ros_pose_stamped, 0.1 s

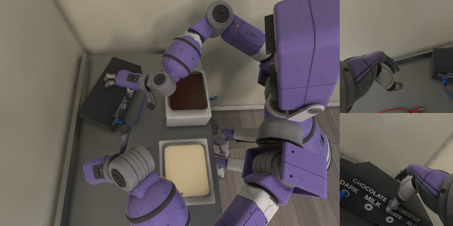R 669 56 112, 50 1 -86, 86 2 50, 87, tips 14 -5 125, 23 95 127, 6 99 126, -10 40 66. L 561 330 187, 11 -22 -97, -82 -57 3, 36, tips 15 -21 125, 23 -72 126, 7 -73 125, -10 -40 66. Base. Camera 373 335 749, 10 -36 -93, -94 -33 3
right_pose: {position: {x: 0.6693, y: 0.0556, z: 0.1124}, orientation: {x: 0.676, y: 0.689, z: 0.186, w: 0.184}}
right_gripper: {position: 0.0866}
right_thumb: {thumb_x: 0.0140, thumb_y: -0.0047, thumb_z: 0.1251}
right_index: {index_x: 0.0235, index_y: 0.0952, index_z: 0.1269}
right_middle: {middle_x: 0.0063, middle_y: 0.0986, middle_z: 0.1255}
right_ring: {ring_x: -0.0099, ring_y: 0.0403, ring_z: 0.0660}
left_pose: {position: {x: 0.5606, y: 0.3301, z: 0.1874}, orientation: {x: 0.879, y: -0.460, z: 0.101, w: 0.072}}
left_gripper: {position: 0.0362}
left_thumb: {thumb_x: 0.0148, thumb_y: -0.0214, thumb_z: 0.1250}
left_index: {index_x: 0.0234, index_y: -0.0724, index_z: 0.1259}
left_middle: {middle_x: 0.0067, middle_y: -0.0727, middle_z: 0.1254}
left_ring: {ring_x: -0.0100, ring_y: -0.0405, ring_z: 0.0660}
base: {forward: 0.0000, left: 0.0000, turn_left: 0.000}

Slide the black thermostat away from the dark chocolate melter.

right_pose: {position: {x: 0.6614, y: 0.0568, z: 0.1365}, orientation: {x: 0.676, y: 0.689, z: 0.186, w: 0.182}}
right_gripper: {position: 0.0837}
right_thumb: {thumb_x: 0.0149, thumb_y: -0.0082, thumb_z: 0.1243}
right_index: {index_x: 0.0235, index_y: 0.0893, index_z: 0.1255}
right_middle: {middle_x: 0.0063, middle_y: 0.0874, middle_z: 0.1255}
right_ring: {ring_x: -0.0099, ring_y: 0.0401, ring_z: 0.0659}
left_pose: {position: {x: 0.5380, y: 0.3262, z: 0.1504}, orientation: {x: 0.876, y: -0.474, z: 0.075, w: 0.052}}
left_gripper: {position: 0.0480}
left_thumb: {thumb_x: 0.0148, thumb_y: -0.0149, thumb_z: 0.1249}
left_index: {index_x: 0.0234, index_y: -0.0782, index_z: 0.1258}
left_middle: {middle_x: 0.0067, middle_y: -0.0785, middle_z: 0.1253}
left_ring: {ring_x: -0.0100, ring_y: -0.0404, ring_z: 0.0661}
